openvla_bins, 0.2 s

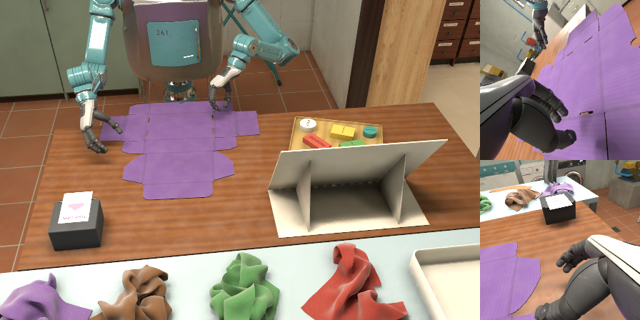R -404 -64 1587, 69 66 31, -41 70 -58, 68, tips 15 5 124, 21 88 126, 4 88 126. L -66 -191 1767, 2 89 45, 77 -30 57, 24, tips 15 -28 124, 21 -66 126, 4 -66 126. Base. Camera 1866, 0 -77 -63

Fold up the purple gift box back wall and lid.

128 131 122 138 151 116 183 128 128 128 128 128 128 128 128 128 121 118 141 134 153 138 64 128 128 128 128 128 128 128 128 128 128 128 128
